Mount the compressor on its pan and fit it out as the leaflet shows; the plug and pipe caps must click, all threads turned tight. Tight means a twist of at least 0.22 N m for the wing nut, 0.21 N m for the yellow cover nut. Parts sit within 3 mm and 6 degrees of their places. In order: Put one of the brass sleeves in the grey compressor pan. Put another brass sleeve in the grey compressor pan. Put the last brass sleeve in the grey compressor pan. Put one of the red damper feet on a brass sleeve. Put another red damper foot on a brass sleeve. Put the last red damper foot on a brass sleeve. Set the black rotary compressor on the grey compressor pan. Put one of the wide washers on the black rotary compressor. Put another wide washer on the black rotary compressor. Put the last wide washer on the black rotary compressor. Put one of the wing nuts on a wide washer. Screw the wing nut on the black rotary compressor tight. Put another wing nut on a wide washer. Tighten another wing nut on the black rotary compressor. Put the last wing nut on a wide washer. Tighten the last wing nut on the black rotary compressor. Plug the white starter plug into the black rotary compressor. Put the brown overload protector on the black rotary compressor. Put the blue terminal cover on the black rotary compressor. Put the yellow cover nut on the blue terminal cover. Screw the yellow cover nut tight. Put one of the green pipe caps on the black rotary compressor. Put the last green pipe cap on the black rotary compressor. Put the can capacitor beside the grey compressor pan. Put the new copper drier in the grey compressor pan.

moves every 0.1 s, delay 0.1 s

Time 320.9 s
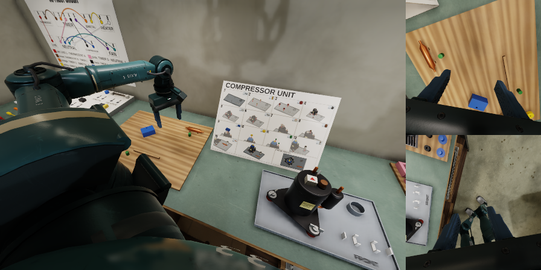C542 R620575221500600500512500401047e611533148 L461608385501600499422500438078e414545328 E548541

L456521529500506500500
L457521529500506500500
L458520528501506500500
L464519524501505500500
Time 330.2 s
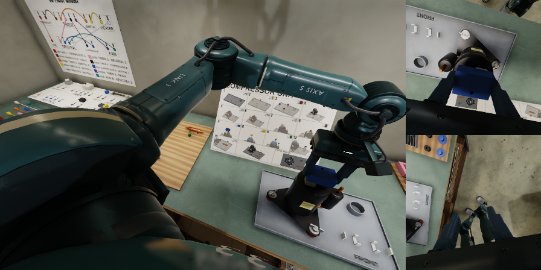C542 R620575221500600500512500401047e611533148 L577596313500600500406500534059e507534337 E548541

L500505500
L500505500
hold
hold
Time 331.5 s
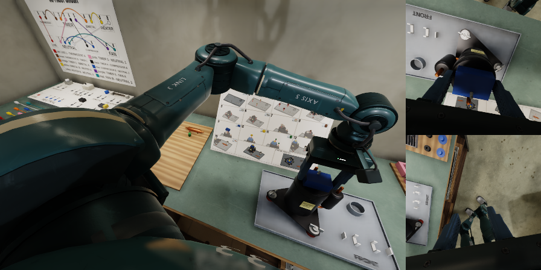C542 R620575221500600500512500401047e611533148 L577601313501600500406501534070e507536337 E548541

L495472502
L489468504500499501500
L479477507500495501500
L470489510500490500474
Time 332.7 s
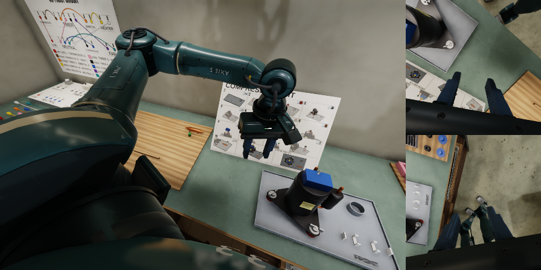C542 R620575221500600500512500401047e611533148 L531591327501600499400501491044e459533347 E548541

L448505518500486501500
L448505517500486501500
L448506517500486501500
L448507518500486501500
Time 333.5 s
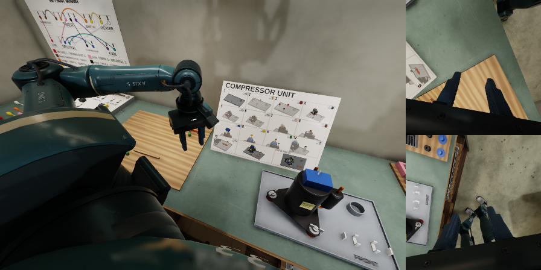C542 R620575221500600500512500401047e611533148 L487597341501600499412501452044e413545327 E548541

L449510517500486501500e466518461
L449510518500486500500
L449511517500486501500
L449512517500486501500
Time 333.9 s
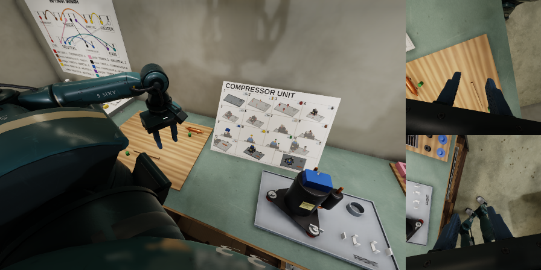C542 R620575221500600500512500401047e611533148 L468601347502600499422501437044e403550314 E548541

L449513518501486501500
L449513518501486500500e487506471
L449513517500486500500e491508476
L450514517500486500500e493506480
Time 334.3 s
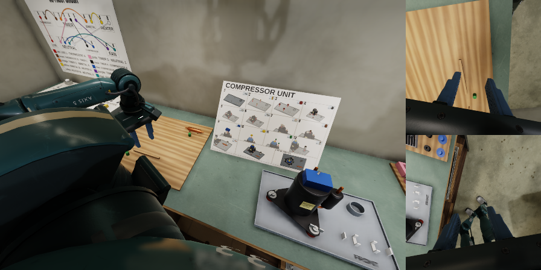C542 R620575221500600500512500401047e611533148 L446606354501600500437501422044e396552300 E548541

L451515517500486501500e495503485
L450515517500486501500e497504489
L450514517500486500500e498503492
L450515517501486500500e499502496
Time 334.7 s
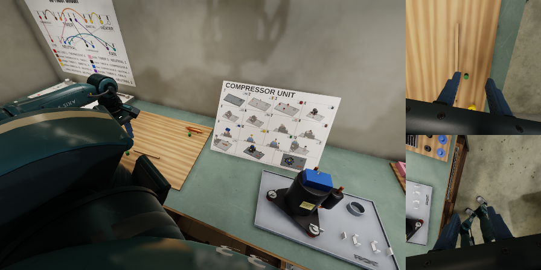C542 R620575221500600500512500401047e611533148 L422613361502600499456500410044e394555293 E548541

L450515517500486501500e500501499
L450515517500487501500e502502505
L451514518500487500500e504504509
L452514517501487500500
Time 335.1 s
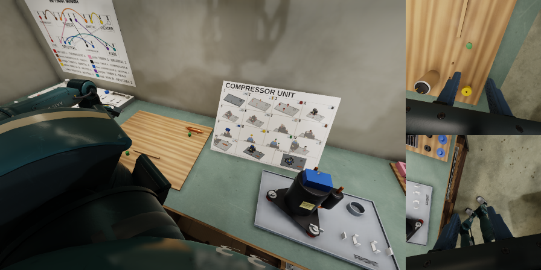C542 R620575221500600500512500401047e611533148 L404619367501600499473500404044e394555293 E548541

L461513514501489501500
L472513511501492501500
L485514507
L494516503500498500500
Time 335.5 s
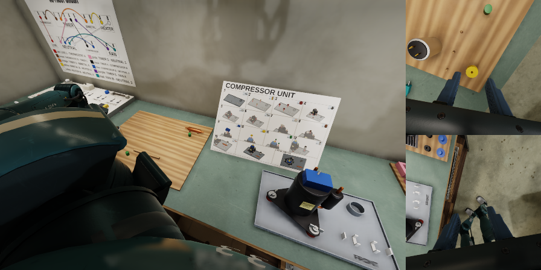C542 R620575221500600500512500401047e611533148 L389625372502600500487500401044e396557298 E548541

L499511501
hold
hold
hold
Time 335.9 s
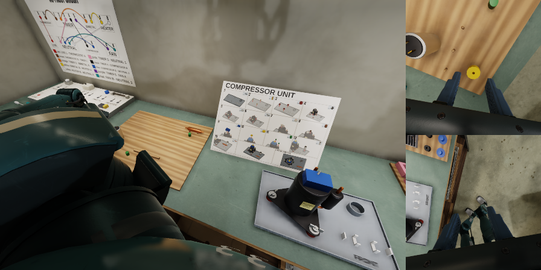C542 R620575221500600500512500401047e611533148 L388629372502600500488500401044e397557300 E548541

L500507500e501505500
L501514500e502507501
L501518500e503508502
L500517500
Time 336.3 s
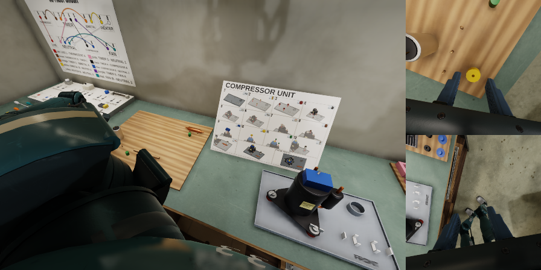C542 R620575221500600500512500401047e611533148 L388634372502600500488500401044e397560301 E548541

L500514500
L500510500
hold
hold
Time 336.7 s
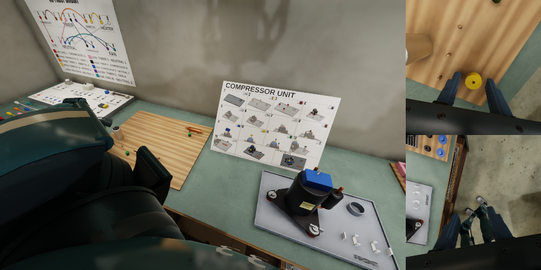C542 R620575221500600500512500401047e611533148 L388638372501600500488500401044e398561302 E548541

L500500500
L500500500500500500460
L500500500500500500460
L500500500500501500460
L500500500500501500467
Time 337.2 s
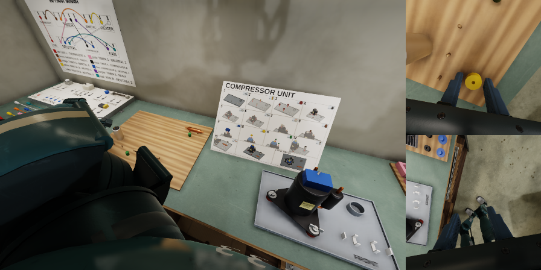C542 R620575221500600500512500401047e611533148 L388638372501600500488500401028e398561302 E548541

hold
hold
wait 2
L503492499
L509485497500499500500
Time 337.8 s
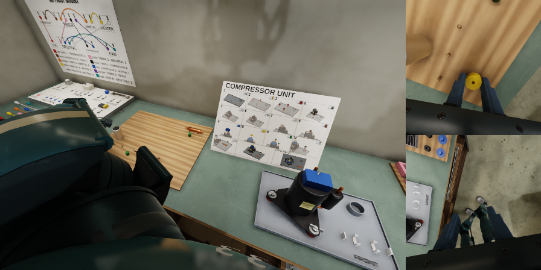C542 R620575221500600500512500401047e611533148 L388638372501600500487500401026e398561302 E548541

L519483493500494500500
L529484491500488500500e494497487
L539483488500485500500e494498486
L546481486500484500500e495498487
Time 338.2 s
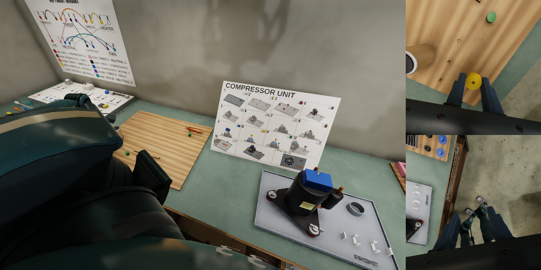C542 R620575221500600500512500401047e611533148 L396632370501600500495500400026e396559297 E548541

L549480483500483500500e496498490
L551480484500482500500e498498495
L550480484500482499500e499499498
L551479484500483499500e501499503
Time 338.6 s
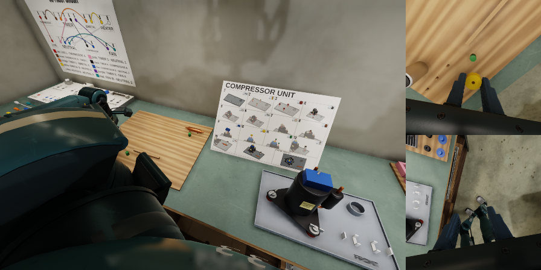C542 R620575221500600500512500401047e611533148 L418622363500600501523501403026e394557293 E548541

L550480484499483499500e502500507
L551480485499482499500e504499513
L550480485500482499500e506498517
L550480484500482500500e508498521
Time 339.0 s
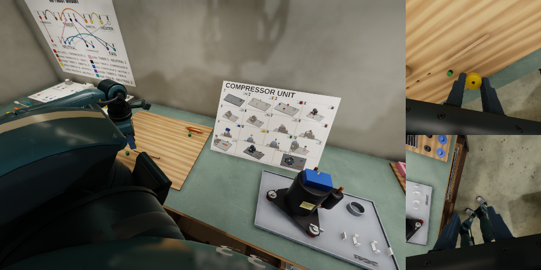C542 R620575221500600500512500401047e611533148 L440613357500600501547500412026e396557297 E548541

L550481484500482500500e510497525
L551482484499482499500e514495530
L552483484499482499500e517491534
L551483484500482500500e521488537
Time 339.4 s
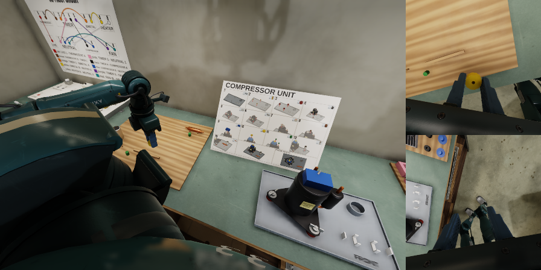C542 R620575221500600500512500401047e611533148 L461605351500600501568500426026e401555310 E548541

L551484483500482500500
L551485483500482499500
L552486484500481499500
L552487484500481499500
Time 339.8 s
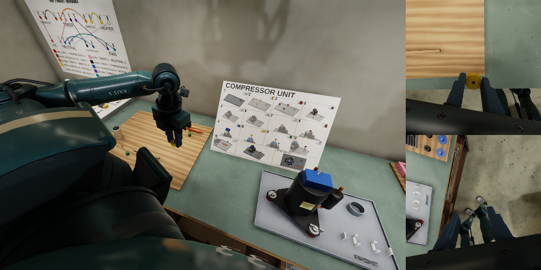C542 R620575221500600500512500401047e611533148 L483598344499600501584501446026e413546326 E548541

L552487483499482499500
L553488483499482499500
L553489484500482499500
L553490484500482500500e555475523
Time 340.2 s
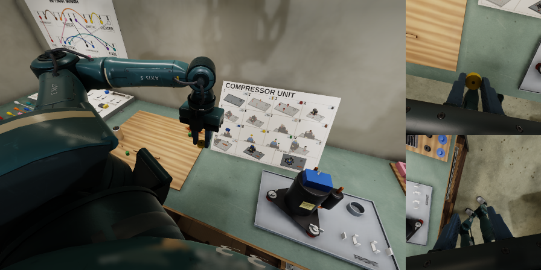C542 R620575221500600500512500401047e611533148 L502594338499600500594501467026e428538338 E548541

L552491483500482500500e556475517
L553491483500482499500e557477511
L553492483500481499500e557481506
L554492483499481499500e557484502
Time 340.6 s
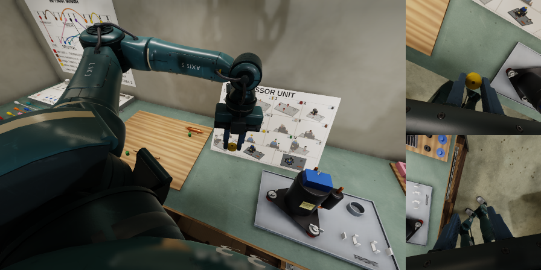C542 R620575221500600500512500401047e611533148 L524590332499600500600501492026e452528345 E548541

L553493483500482499500
L553493484500482499500
L553493484500482499500
L553493484500482499500
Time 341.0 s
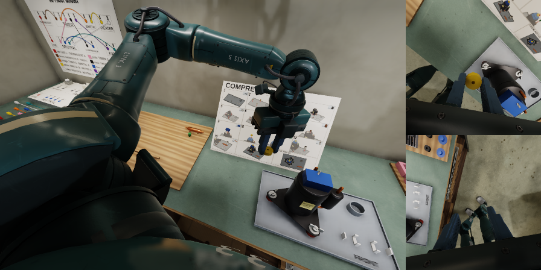C542 R620575221500600500512500401047e611533148 L547586325499600500598501519026e476522345 E548541

L553493483500482500500
L551493484500482500500
L542496487500485499500
L530500491500489499500
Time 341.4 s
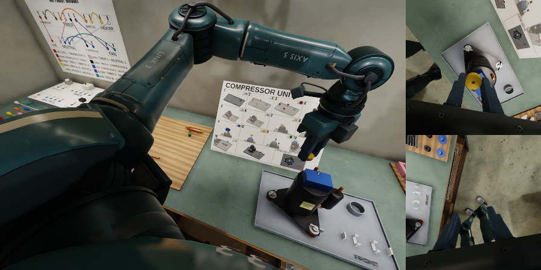C542 R620575221500600500512500401047e611533148 L572583318499600499588501547026e502521336 E548541

L516508495500494499500
L507514498
L502511500
hold
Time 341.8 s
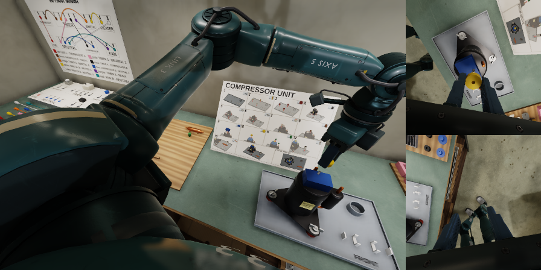C542 R620575221500600500512500401047e611533148 L578587316500600499584501554026e507523334 E548541

hold
L499505500
L499510500
L500512500
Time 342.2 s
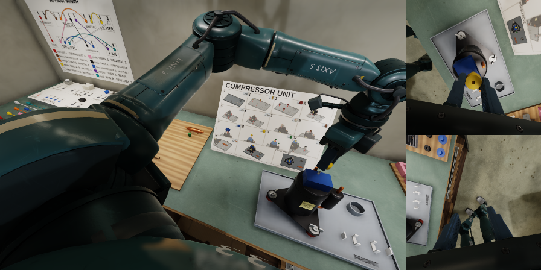C542 R620575221500600500512500401047e611533148 L578589316500600499584500554026e507524335 E548541

L500509500e500501500
L500507500e501499499
L500505500
L500504500
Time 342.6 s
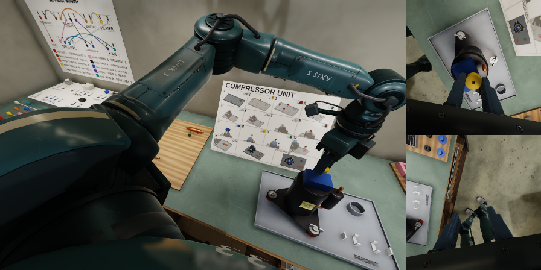C542 R620575221500600500512500401047e611533148 L578592316500600500584500554026e507524334 E548541

L500504500
hold
hold
hold
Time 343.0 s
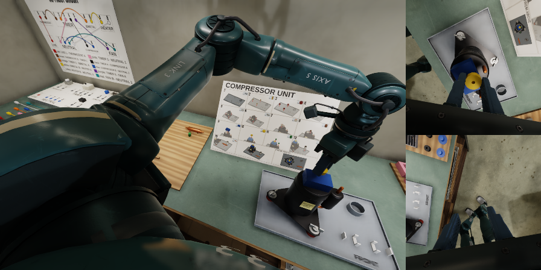C542 R620575221500600500512500401047e611533148 L578593316500600500584500554026e507524335 E548541

L500501500
L500503500
L500504500
L500503500500504500500
L500502500500522500500
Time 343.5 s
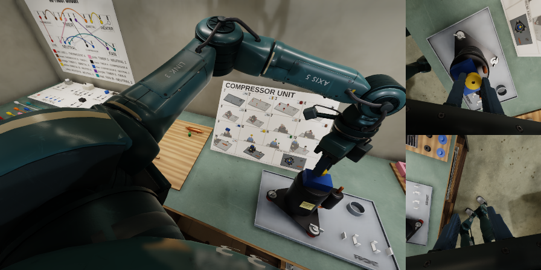C542 R620575221500600500512500401047e611533148 L578594316500600500585500552026e508525335 E548541

L500502500500542500500
L500502500500553500500
L500502500500556500500
L500502500500556500500
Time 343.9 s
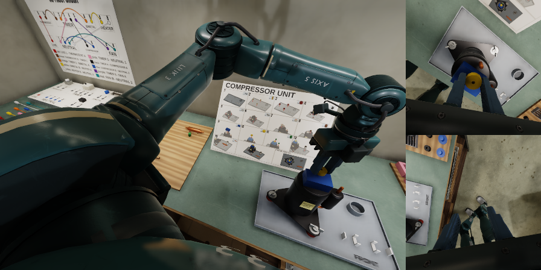C542 R620575221500600500512500401047e611533148 L578594316500600500600500497026e508527335 E548541

L500502500499556500500
L500502500499556500500
L500502500500556500500
L500502500500556500500
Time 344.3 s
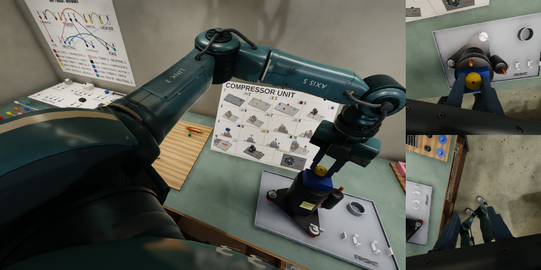C542 R620575221500600500512500401047e611533148 L578594316500600500560500420026e507530336 E548541

L500502500500556500500
L500502500499556500500e499503501
L500502500499556500500
L500502500500556500500
